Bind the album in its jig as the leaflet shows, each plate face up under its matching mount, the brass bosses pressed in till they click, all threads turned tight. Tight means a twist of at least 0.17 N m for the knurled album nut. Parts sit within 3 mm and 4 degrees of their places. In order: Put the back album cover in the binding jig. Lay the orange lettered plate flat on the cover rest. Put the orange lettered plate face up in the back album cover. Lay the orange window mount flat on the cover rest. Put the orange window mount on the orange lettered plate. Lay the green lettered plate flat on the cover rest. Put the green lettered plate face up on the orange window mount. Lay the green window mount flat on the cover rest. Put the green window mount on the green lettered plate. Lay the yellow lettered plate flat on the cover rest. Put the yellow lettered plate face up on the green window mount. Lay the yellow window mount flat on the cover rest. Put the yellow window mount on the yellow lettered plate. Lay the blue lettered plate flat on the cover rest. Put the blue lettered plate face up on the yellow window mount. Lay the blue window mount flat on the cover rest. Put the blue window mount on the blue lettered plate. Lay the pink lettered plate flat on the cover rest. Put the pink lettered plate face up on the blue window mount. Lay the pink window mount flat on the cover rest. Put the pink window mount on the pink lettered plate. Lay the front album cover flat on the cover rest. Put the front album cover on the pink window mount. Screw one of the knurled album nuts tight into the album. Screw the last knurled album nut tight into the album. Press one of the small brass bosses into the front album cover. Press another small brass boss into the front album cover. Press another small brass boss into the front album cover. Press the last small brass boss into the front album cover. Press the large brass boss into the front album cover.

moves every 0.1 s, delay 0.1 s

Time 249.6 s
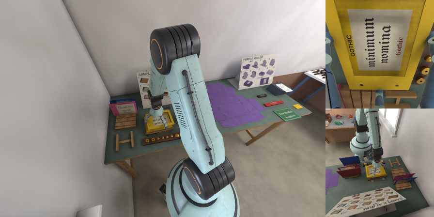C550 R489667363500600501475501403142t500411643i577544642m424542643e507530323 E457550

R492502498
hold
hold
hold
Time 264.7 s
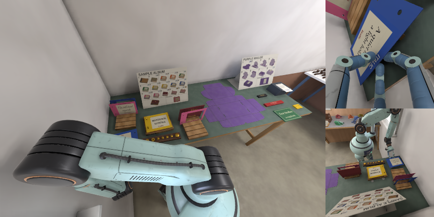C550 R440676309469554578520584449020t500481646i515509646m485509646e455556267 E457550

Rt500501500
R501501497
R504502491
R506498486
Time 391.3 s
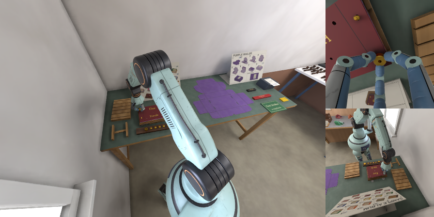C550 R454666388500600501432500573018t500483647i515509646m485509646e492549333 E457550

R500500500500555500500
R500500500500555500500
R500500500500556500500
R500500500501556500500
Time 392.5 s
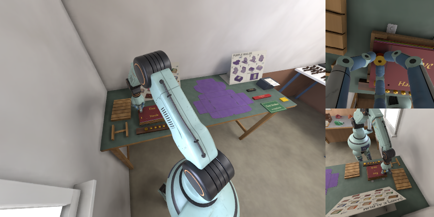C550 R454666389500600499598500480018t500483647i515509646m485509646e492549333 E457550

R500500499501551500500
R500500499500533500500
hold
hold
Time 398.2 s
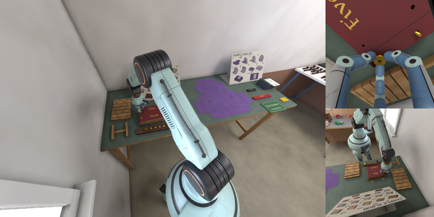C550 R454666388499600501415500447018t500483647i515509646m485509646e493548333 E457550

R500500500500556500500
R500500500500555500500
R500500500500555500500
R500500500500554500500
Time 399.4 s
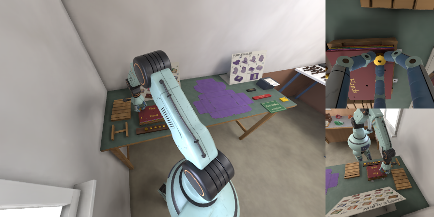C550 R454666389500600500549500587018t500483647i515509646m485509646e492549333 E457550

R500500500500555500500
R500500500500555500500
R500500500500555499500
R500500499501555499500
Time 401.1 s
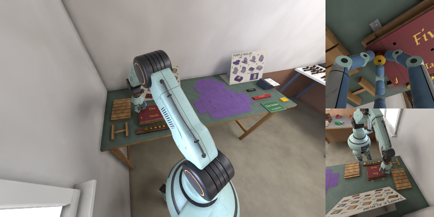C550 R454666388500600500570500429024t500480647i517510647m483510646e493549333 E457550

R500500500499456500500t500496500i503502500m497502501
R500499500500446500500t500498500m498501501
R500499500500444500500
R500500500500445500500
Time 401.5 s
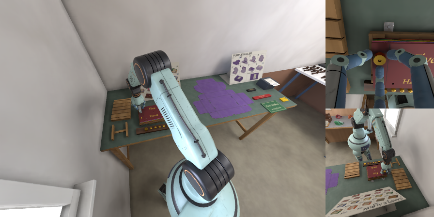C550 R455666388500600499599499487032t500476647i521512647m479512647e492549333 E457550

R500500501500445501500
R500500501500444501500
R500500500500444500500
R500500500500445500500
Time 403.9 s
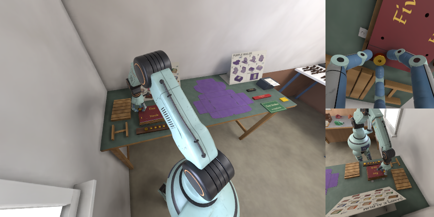C550 R454666389500600499522499403032t500476647i521512647m479512647e492549333 E457550

hold
hold
hold
Rt500505500i496497500m505497500
hold
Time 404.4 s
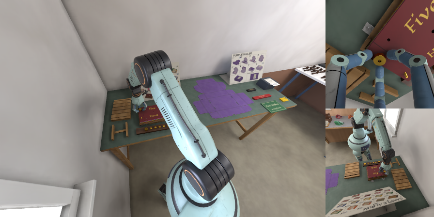C550 R454666389499600499540500408030t500477647i520512647m480511647e493549333 E457550

Rt500505500i496497500m505497500
R500500500500501500500t500505500i495498500m505497500
Rt500505500i495498500m501500500
R500500500500505500500t500504498i495498497m506497497
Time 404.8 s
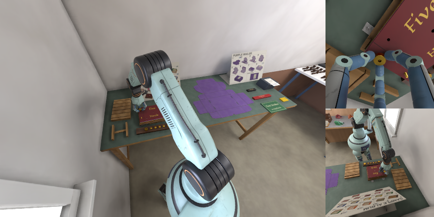C550 R454666389499600499539500408022t500481647i516509648m483509648e493549333 E457550

R500500500500524500500t500508496i489493494m513493493
R500501499500544499500t500510495i487492493m514491492
R500500500500553499500t500510495i486493493
R500500500500555500500t500511494i485493491m514490491
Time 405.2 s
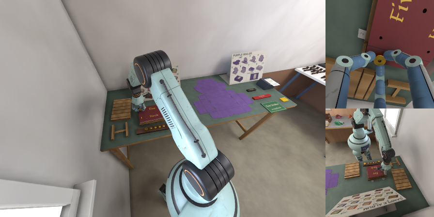C550 R454666389500600500483499401019t500482647i516508646m485509646e493549333 E457550

R500500500501555500500t500512493i483493490m516489490
R500500500500555500500t500513494i482492490
R500499500500555500500
R500499500500555499500t500513494i483493491m516489490
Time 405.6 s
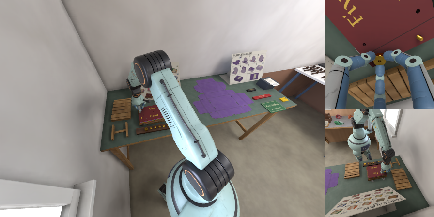C550 R454666389499600500415500447019t500482646i516508646m486509646e493549333 E457550

R500500500500556500500
R500500500500555500500
R500499500500555500500
R500499500500555500500
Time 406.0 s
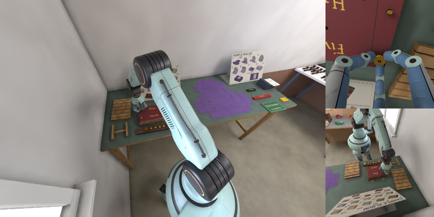C550 R454666389500600500402500517019t500482646i515508646m486509646e492549333 E457550

R500500500500556500500
R500500500500556500500
R500499499500555500500
R500499499500555500500
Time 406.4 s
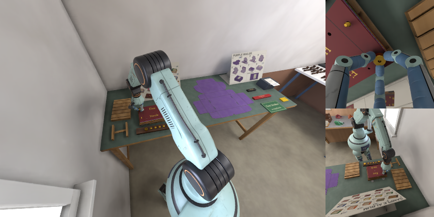C550 R454666389500600500448500585019t500482646i515508646m485509646e492549333 E457550

R500500500500555500500i482493491m516488491
R500500500500555500500
R500499500500555500500
R500500500500555500500
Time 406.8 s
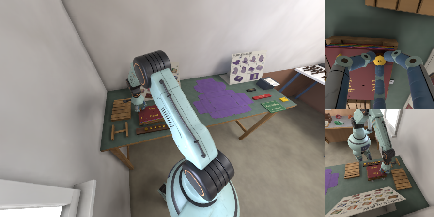C550 R454666389500600500540500592019t500482646i515508646m485509647e492549333 E457550

R500500500500555500500
R500500500500554500500
R500500500500555499500
R500500500500555499500
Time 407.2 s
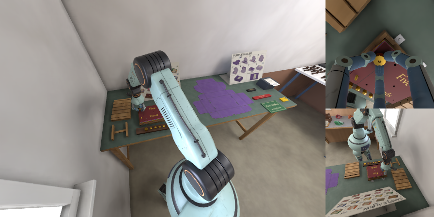C550 R454666389500600499595500532019t500482646i515508646m485508647e492549333 E457550

R500500500501556500500
R500500500501556500500
R500500500500555500500
R500500500500551500500
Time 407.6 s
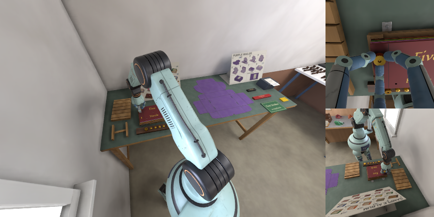C550 R454666389500600500591500459019t500482646i515508646m485508647e492549333 E457550

R500500500500532500500
hold
hold
hold
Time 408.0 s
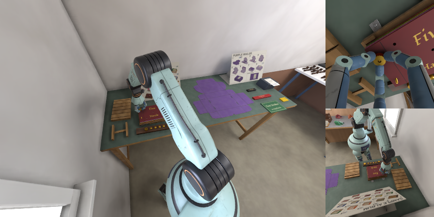C550 R454666389500600499569500427019t500482646i515509646m485509647e493549333 E457550

Rt500507497i491496496m509494495
Rt500499500i499500500m501500500
Rt500498500i502501500m498501500
R500500500500495500500t500496500i503502500m497502500
R500500500500476500500t500496500i503502500m496502500
R500500500500456500500i503502500
R500500500500447500500m497502500
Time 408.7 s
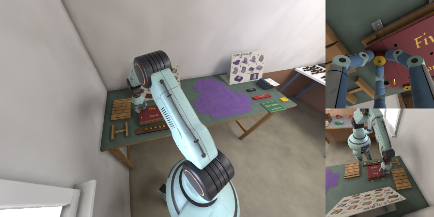C550 R455666389500600499580500440026t500478646i518510646m482510647e493549333 E457550

R500500500500445500500
R499500500500445500500t500499500i501501500
R499499500500445500500
R500499500500445500500
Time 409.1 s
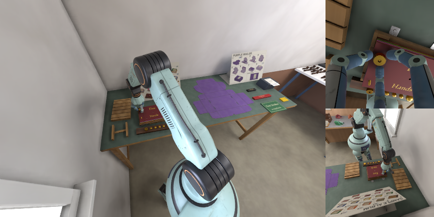C550 R454666389501600500598499518031t500477646i520512646m479512647e492549333 E457550

R500500500500445501500
R500500500499444501500
R500500500499445500500
R500500500500444500500
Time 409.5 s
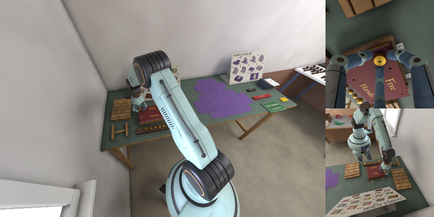C550 R454666389500600500552500585032t500476646i520512646m479512647e492549333 E457550

R500500500500445500500
R500500500500446500500
R500500500500445500500
R500500500500445500500
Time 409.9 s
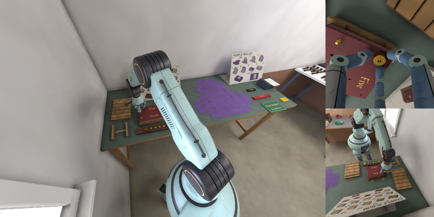C550 R454666389500600500470500595032t500476646i520512646m479512647e492549333 E457550

R500500499500445500500
R500500500500444500500
R500500500500445500500
R500500500499445500500
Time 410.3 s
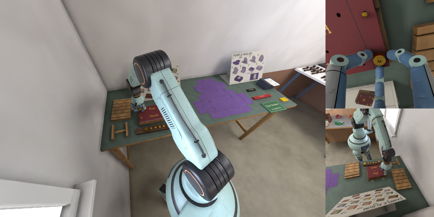C550 R454666389500600501405499531032t500476646i520512646m479512647e492549333 E457550

R500500500500445500500
R500500500500445500500
R500500500500446500500
R500500500500446500500
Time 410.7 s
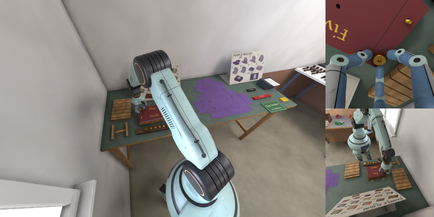C550 R454666389499600500414500449032t500476646i520512646m479512647e493549333 E457550

R500500500500445500500
R500500500500444500500
R500500500500445500500
R500500500500446500500
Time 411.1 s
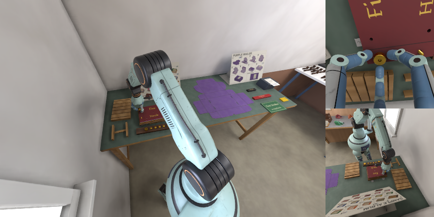C550 R454666389500600500480500402032t500476646i520512646m479512647e492549333 E457550

R500500500500448500500
R500500500500467500500
hold
hold
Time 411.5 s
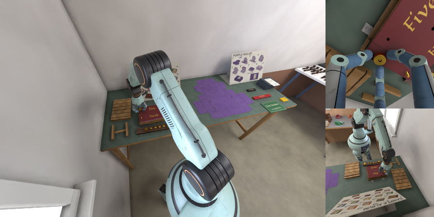C550 R454666389500600500539500408032t500476646i520512646m479512647e492549333 E457550

hold
Rt500505500i496497500m505497500
hold
Rm505497500
R500500500500501500500t500505500i496498500m505497499
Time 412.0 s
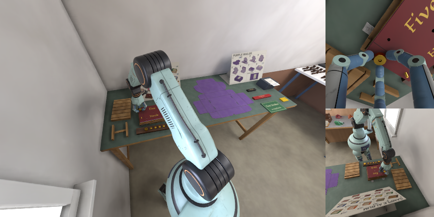C550 R454666389500600500539500408024t500480646i518510647m482510647e492549333 E457550

Ri499500500m505497500
R500500500500505500500t500504498i494497497m507496497
R500500500500524500500t500512494i483490490m517490490
R500500500500543500500t500519489i474485483m525485482
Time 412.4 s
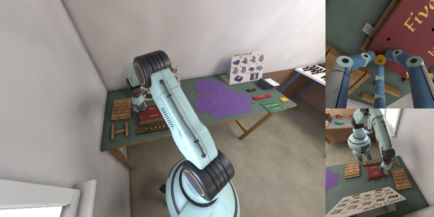C550 R454666389500600500530500405021t500482647i517509647m485509647e492549333 E457550

R500500500500552500500t500516491i478488486m521487485
R500500500500554500500t500518490i475488485m522485484
R500499499500554500500t500520489i473487482m524484482
R501499499500554500500t500521488i471487481m525483481
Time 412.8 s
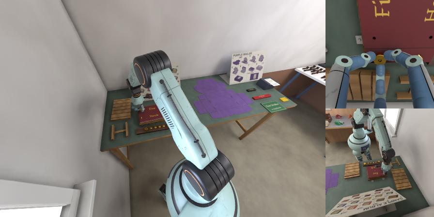C550 R454666389499600500464500407018t500483646i516507646m487509646e492549333 E457550

R500500500500554500500
R500500500500554500500
R500499499500554500500
R500499499500554500500
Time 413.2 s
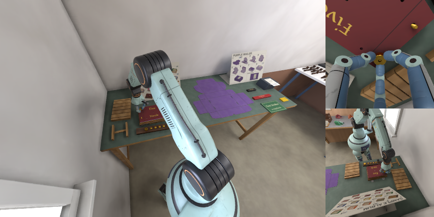C550 R454666389499600501403500474018t500483646i516508646m486509646e492549333 E457550

R500499499500553500500
R500499499500554500500
R499500499500554500500
R499500499500550500500
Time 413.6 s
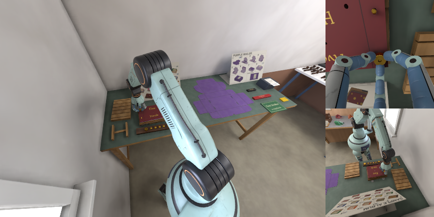C550 R454666388500600501410500544018t500483646i516508646m486509646e492549333 E457550

R499499499500530500500
R499499499500510500500i472488481m525482481
hold
hold
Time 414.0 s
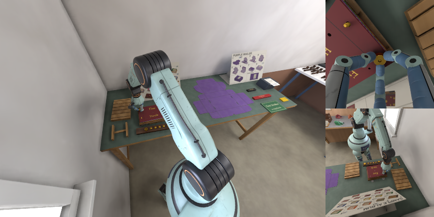C550 R454666388500600501441500581018t500483646i516508646m486509646e492549333 E457550

R500499500500508500500
R500499500500517500500
R500499500500520500500
R500499499500520500500
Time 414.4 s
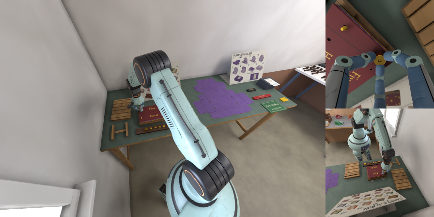C550 R455666389500600501456500590018t500483646i515508646m486509646e492549333 E457550

R499499499500521500500
R499499500500521500500m524481481
R500499500500520500500
R500499500500520500500
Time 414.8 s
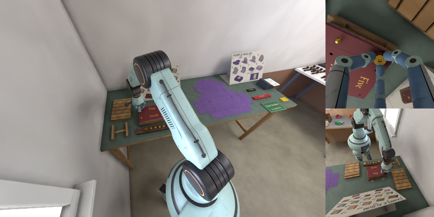C550 R454666389500600500486500599018t500483645i516507646m486509646e492549333 E457550

R500499499500520500500
R500499499500521500500i471490482m524480481
R499499500500521500500
R499499500500519500500
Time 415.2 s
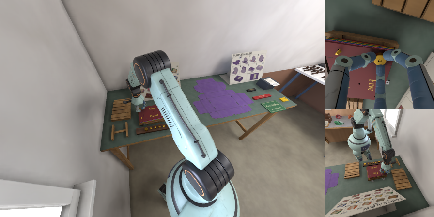C550 R455666388500600500516500599018t500483645i516507646m487510646e492549333 E457550

R500499499500512500500
Rm523478480
hold
Ri470492481m522477480
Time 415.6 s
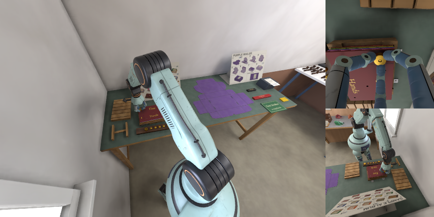C550 R455666388500600500530500595018t500483645i516507646m487510646e492549333 E457550

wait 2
R500499500500507500500
R500499500500514500500
R500499500500516500500t501521488i469492481m522476480
R499499500500515500500
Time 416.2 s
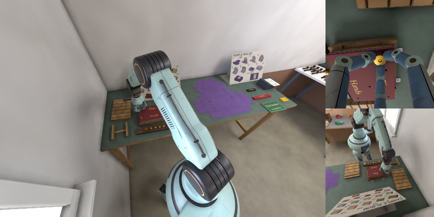C550 R455666388500600500542500591018t500483645i516507646m487510646e492549333 E457550

R499499500500509500500
hold
Rt501521488i469493481m522476480
R500499500500501500500
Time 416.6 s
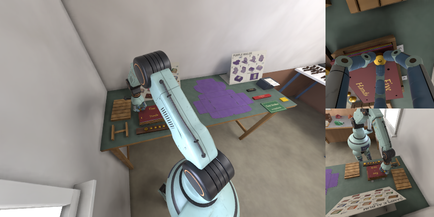C550 R454666388500600500551500586018t500483645i515508646m486509646e492549333 E457550

hold
hold
R500500500500500500500
hold
hold
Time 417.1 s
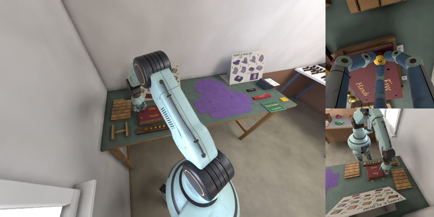C550 R454666389501600500551500586018t500483645i515508646m486509646e492549333 E457550

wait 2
Rt500511495i484494492m513489492
Rt500501500i500499500m501500500
Rt500498500i502501500m498501500
Rt500496500i503502500m496501500
Rt500494500i504504500m493503500
Rt500493500i505504500m493503500
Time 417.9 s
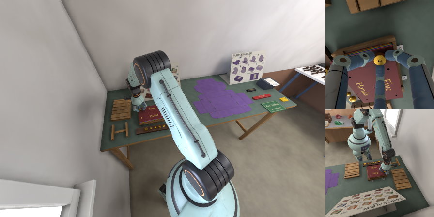C550 R454666389501600500551500586026t500478646i519510646m482511646e492549333 E457550

Rt500496500i503503500m496502500
hold
R500496500t500500501
R500490500
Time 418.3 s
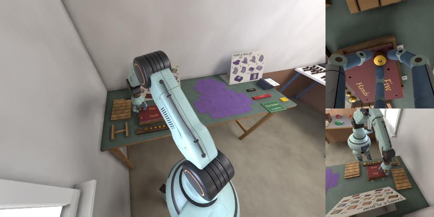C550 R454666388501600500551500586035t500474646i522513646m478513647e492549333 E457550

R500489500
Ri501500501
R500499500
hold
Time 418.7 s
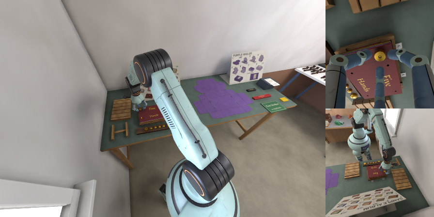C550 R454663388500600500551500586035t500474647i523513647m478513647e493547332 E457550

hold
R501491495500496500500t500504499i496498499m503498499
R503482488500491500500t500511496i487492494m512493495
R508477476500482500500t500505498i494497497m505497498
R512478464500472500500t500510496i488493494m512493494
